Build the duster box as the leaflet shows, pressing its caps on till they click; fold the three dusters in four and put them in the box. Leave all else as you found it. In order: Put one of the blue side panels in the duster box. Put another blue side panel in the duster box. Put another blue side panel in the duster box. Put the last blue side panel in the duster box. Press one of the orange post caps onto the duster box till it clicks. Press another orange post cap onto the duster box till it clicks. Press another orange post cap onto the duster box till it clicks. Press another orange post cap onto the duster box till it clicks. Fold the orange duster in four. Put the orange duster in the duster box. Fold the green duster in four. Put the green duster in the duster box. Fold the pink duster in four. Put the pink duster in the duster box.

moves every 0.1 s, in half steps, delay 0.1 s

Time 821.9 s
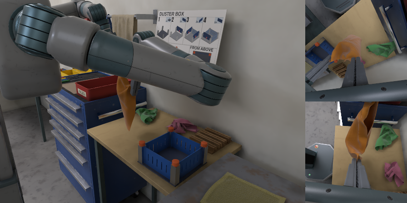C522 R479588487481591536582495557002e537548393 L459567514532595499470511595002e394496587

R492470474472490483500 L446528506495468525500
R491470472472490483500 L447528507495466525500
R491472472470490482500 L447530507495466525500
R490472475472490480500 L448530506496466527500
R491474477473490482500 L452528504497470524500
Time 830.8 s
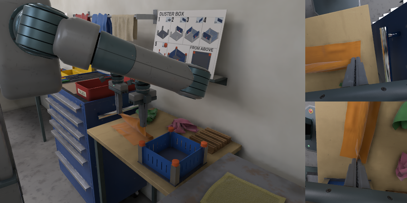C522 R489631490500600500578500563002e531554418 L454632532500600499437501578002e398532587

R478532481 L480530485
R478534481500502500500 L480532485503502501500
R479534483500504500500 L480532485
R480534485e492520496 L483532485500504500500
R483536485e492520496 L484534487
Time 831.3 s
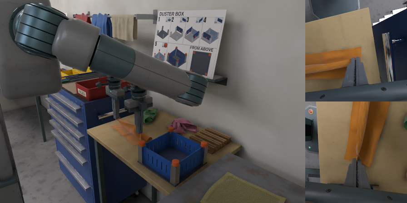C522 R484638487500600499579500561002e529559416 L450639529500600500439500579002e397537586

R484536487501502502500e491520494 L485534489500502500500
R487534487 L486532490
R488530489 L489528491
R490524490502502499500 L490522492500502500500
R493516493 L494514495
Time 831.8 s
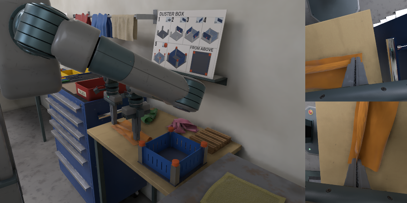C522 R481646485500600500580500560002e527563415 L447646527500600500440500580002e397542585

L498506497
L498502497
hold
hold
R498500497
R497500495500500500506 L495500496500500500510
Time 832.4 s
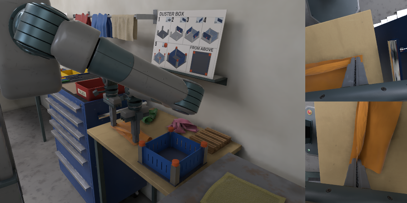C522 R481648484500600500580500559002e526565414 L446648526500600500441500580002e396544584

L495500496500500500506
R495498496500500500512 L492500496500500500511
R494498495 Le504498499
R494498495500500500509 L493498497500500500511
R494498495 L496496501
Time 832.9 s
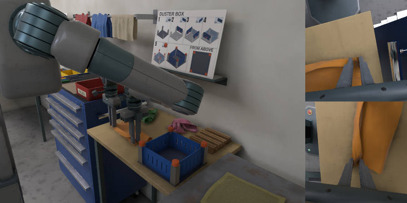C522 R480648484500600500580500559018e526565414 L445649526500600499440500580018e396544584

R494496495500500500503 L495494503
R493494493 L493494505
R490492492 L493492507
R489486491 L491486508
R488480489 L490478510502500499503
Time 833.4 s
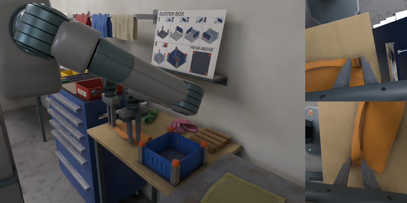C522 R479648483500600500580500559030e526565414 L444648527500600499441501580027e395543585

R488470489 L491470511
R489462488500502500500 L492462510500502500500
R492454488500508500500 L496454512500508500500e497458509
R497450488500516500504 L503448515501516502500e501450512
R502448489500526500500 L511444517501526502500
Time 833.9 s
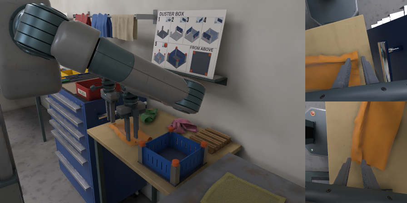C522 R476642481500600500581500558030e527563414 L443642530501600500442501581030e391538587

R507450488500534500504 L517442518501534502500
R512450489500540500500 L521440520500540500500
R514450488500544500503 L524440520500544500500
R515448487500544500500 L525440522500544500500
R514448488500544500500 L526440521500544500500
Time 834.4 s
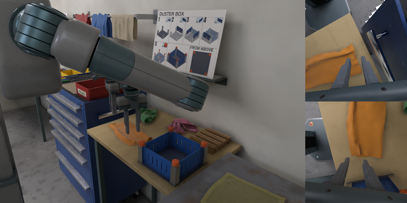C522 R478631479500600500593500537040e529561412 L446630534500600500463500593030e392527589

R515448490500544500500 L527440522500544500500e508444502
R515450490500544500504e510480490 L526440521500544500500e508448502
R515454490500542500500e510480490 L524444520500542500500
R512458489500536500500 L520452515500536500500
R509468492500528500500 L516462513500528500500
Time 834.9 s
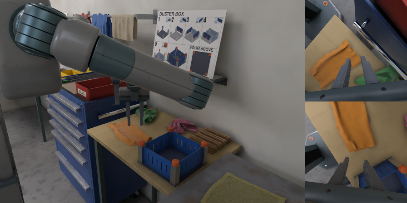C522 R481621477500600500600500506044e531557409 L452618539500600499494501600030e392517589

R505478494500518500500 L510474508500520500500
R502488496498510501500 L505484504
hold
R501496497500502500500
hold
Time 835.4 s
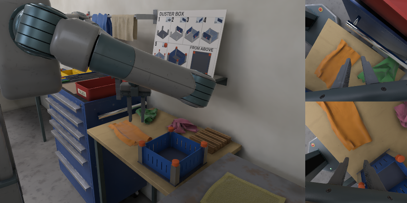C522 R483617476500600500600500492044e532556408 L454613541500600499508501600030e392513589

hold
hold
R497502499500496500500 L498502497503504501500
R497506502500492500500 L495506493503508501500
R493514505500486500500 L495516489500518500500
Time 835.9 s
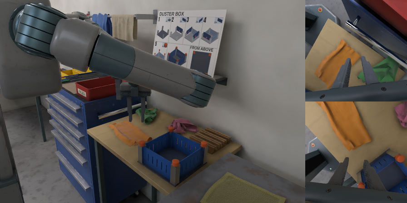C522 R483617476500600500600500493044e532556408 L454613541500600500509500600030e392513589

R493520507500478500497 L493524486500526500500
R491526508500472500500 L490532482500534500500
R491530511500466500500 L488536479500540500500
R489534512500464500500 L487540477500542500500e517518496
R489534512500462500496 L487540475500544500500e518520495
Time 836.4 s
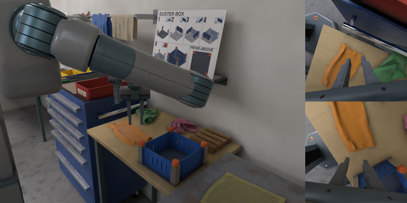C522 R481622478500600500599500511041e531557410 L453619538500600500530500595030e394516589

R490536514502462499500 L489540476500544500500e520520494
R489534515502462499500 L487542477500544500500e520520494
R487536513500462500500 L487542477500544500500e523522491
R490534514500464500496 L489542476502544499500e523524491
R490534514500464500500 L487540475500544500500e522522493
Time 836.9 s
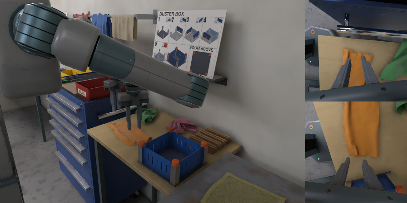C522 R479630482500600499593500538033e530559414 L450628534500600500559500581030e398520588

R490534514502466499500 L486542476500542500500e520524491
R489536512500470500500 L486542476500536500500e520524491
R489538512500476500500 L486542476500528500500
R491540511501484502500 L486542476500518500500
R491538508 L487540477500512500500
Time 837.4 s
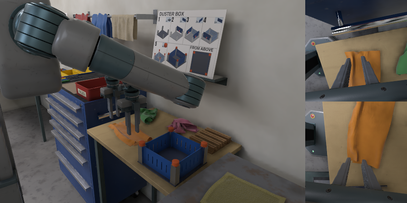C522 R477638485500600499582500557033e527560417 L447638529500600500578500562030e402525586

R493534505502496499500 L490536482
R496532501 L494532487
R497532499 L495530493
R499528498 L497528495
R499526498 L498526497
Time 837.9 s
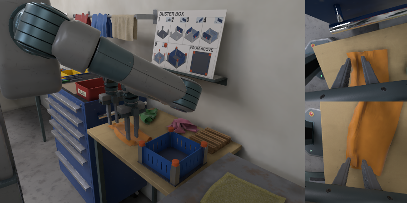C522 R476645486501600500580500560033e525564418 L446645526500600500581500559030e404532584

R499522498 L499522498e493528497
R499516498 L499516498e487530499
R499510498 L499510498e486526500
hold
hold
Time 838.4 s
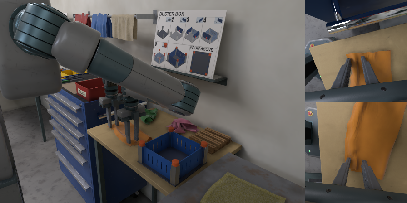C522 R476649486501600500580500560033e524567418 L446649526500600500580500559030e403537584

hold
R501500497500500500497
R501500497500500500509
R502498499500500500493 L502498499500500500490
L502498499500500500490
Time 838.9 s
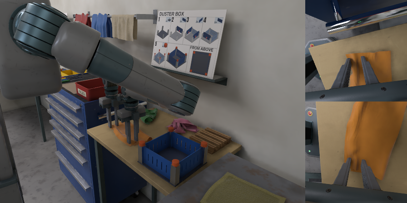C522 R476649486501600500580500560032e524567418 L446649526500600500580500559030e402538584

R504498502500500500490 L503498501500500500490
R504498502 L504498502
R505498504501500502495 L504498502502500499490
R504498502 L504498502
R506498501500500500488 L506498501500500500494
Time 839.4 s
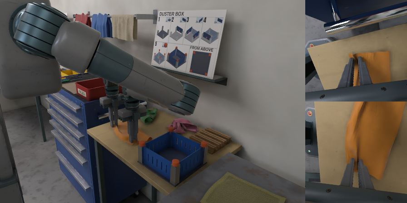C522 R477649487500600500580500560012e524567418 L447649527500600500580500559013e402538584

R506498501 L506498501500500500494
R504498502 L506498501500500500495
hold
hold
hold
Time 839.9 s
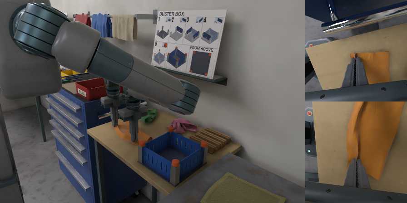C522 R478649488500600499580500560002e524566418 L448649528500600500580500559002e403538584

R502496499 L500494500
R503492501 L501490502
R504484502 L504482502
R505476504 L505474504
R508468504 L508466504
R512464507 L511460505
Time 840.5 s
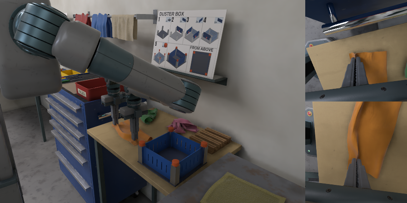C522 R479647488500600500580500560002e525565419 L449647529500600500580500559002e402536584

R515462507 L516458509
R518462512 L518456512
R522464514 L523456516
R524466517 L527458518e505466504
R528466520 L529458521e508464502
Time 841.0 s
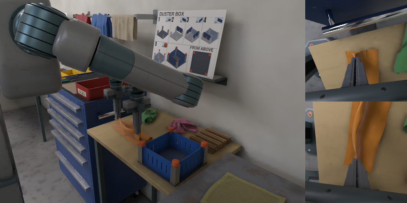C522 R483639491500600500580500560002e527561420 L453638531500600500580500559002e402530585

R528468520 L532460522e508466502
R531472520 L532464522e506472501
R532476522 L533470523e507478500
R533484523 L536478524e509484499
R537492526 L537486526e512490497
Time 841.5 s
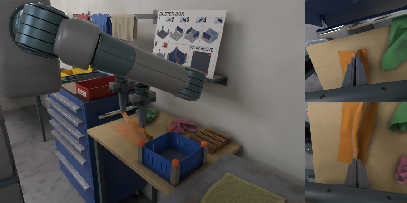C522 R489634496500600499580500560002e528556421 L459631536500600500580500559002e403523586

R538494527 L540492526e514494495
R538498527 L540494526e515496494
R536500524 L537496526e515498494
R532500522 L532496522e514498495
R525498515 L524496517e514496495
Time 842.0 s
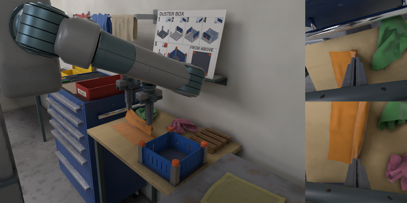C522 R497633502500600499580500560002e528554424 L468630542500600500580500559002e406522585

R517498510502500499500 L517496510
hold
hold
L499498498
hold
hold
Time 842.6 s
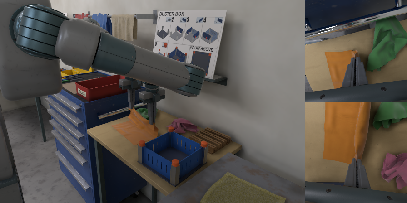C522 R500633504501600500580500560002e528553425 L470629544500600500580500559002e407521584

R497500495498500504500e499494506 L495500496498500501500
R492500491495500506500 L492500491495500503500
R487500487492500510500 L483502485490500510500
R480502482487500513500 L475502478486500515500
R474504476484500519500 L468504474482500520500
R469506473481500522500 L464506469481500522500
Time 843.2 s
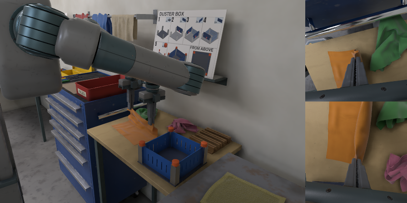C522 R498634502496600496580506560002e528553425 L468630543496600495580506559002e407522584

R468508471481500522500 L464510469481500522500
R471508472482500520500 L464512469482500520500
R476510475484500516500 L468518474485500517500
R478510479487500513500 L471520476487500513500
R479512480489500512500 L474524479489500512500
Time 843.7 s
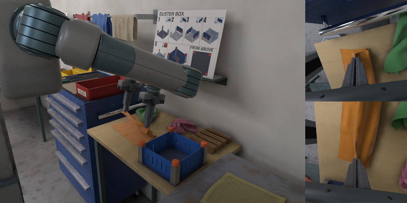C522 R493636497481597483578525557002e526556427 L461633537481597482578526557002e408526584

R479514480489500512500 L474524479491500511500
R479514480491500511500 L475524478491500511500
R480514482491500511500 L476524480492500510500
R483514482493500507500 L478524481493500507500
R484516484 L480524482496500505500
